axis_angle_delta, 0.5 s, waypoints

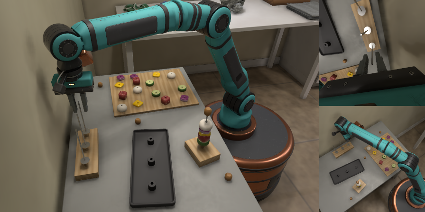R 711 549 156, 0 0 -100, 97 24 0, 22. Camera 397 1142 660, 8 -78 -63, -100 -9 0

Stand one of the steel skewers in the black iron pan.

position: 0.0 0.0 0.8; rotation: -0.04 0.01 1.00 0.7; gripper: 0.0
